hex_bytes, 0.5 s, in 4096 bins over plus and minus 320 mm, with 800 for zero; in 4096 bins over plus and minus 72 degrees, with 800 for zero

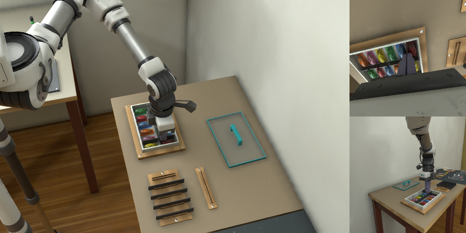R -32 1039 815, 0 100 1, 26 1 -97, 1. Base. Camera 1071, 0 76 65, 100 0 0

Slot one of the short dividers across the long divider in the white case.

7FF7FF804800800800DA1800800800
